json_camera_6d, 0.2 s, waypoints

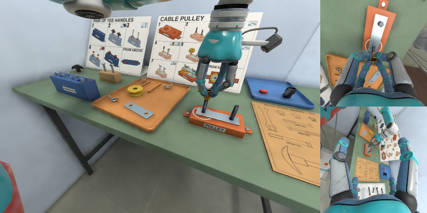R 333 -49 -97, -59 -6 81, 75 -40 52, 126, tips 0 -73 123, 72 0 123, 0 72 123, -72 0 123. L 121 -39 292, 0 83 56, 54 47 -70, 10, tips 0 12 123, 12 0 123, 0 -12 123, -12 0 123. Base. Head 35 34. Camera 222, 0 -83 -56
{"right": {"position": [0.333, -0.049, -0.097], "rotation": [-0.295, -0.913, -0.283, 0.753, -0.405, 0.519], "gripper": 0.126, "thumb": [0.000, -0.073, 0.123], "index": [0.072, 0.000, 0.123], "middle": [0.000, 0.072, 0.123], "ring": [-0.072, 0.000, 0.123]}, "left": {"position": [0.121, -0.039, 0.292], "rotation": [0.842, -0.304, 0.446, 0.540, 0.474, -0.696], "gripper": 0.010, "thumb": [0.000, 0.012, 0.123], "index": [0.012, 0.000, 0.123], "middle": [0.000, -0.012, 0.123], "ring": [-0.012, 0.000, 0.123]}, "base": [0.000, 0.000, 0.000], "head": [0.611, 0.596]}

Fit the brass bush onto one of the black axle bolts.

{"right": {"position": [0.333, -0.049, -0.097], "rotation": [-0.296, -0.912, -0.284, 0.753, -0.405, 0.519], "gripper": 0.126, "thumb": [0.000, -0.073, 0.123], "index": [0.072, 0.000, 0.123], "middle": [0.000, 0.072, 0.123], "ring": [-0.072, 0.000, 0.123]}, "left": {"position": [0.121, -0.035, 0.296], "rotation": [0.842, -0.304, 0.446, 0.540, 0.474, -0.696], "gripper": 0.000, "thumb": [0.000, 0.003, 0.118], "index": [-0.001, 0.000, 0.116], "middle": [0.000, 0.002, 0.116], "ring": [0.001, 0.000, 0.116]}, "base": [0.000, 0.000, 0.000], "head": [0.611, 0.595]}
